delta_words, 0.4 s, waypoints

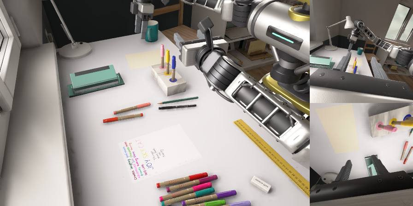R -71 366 884, -17 98 -7, 37 0 -93, 60. L 88 265 607, -26 0 97, 97 -1 26, 60. Base. Camera 536, -2 64 77, 100 3 0

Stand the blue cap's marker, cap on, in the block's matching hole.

R right 0 L up 4 near 2 tipaway 0 B500500500
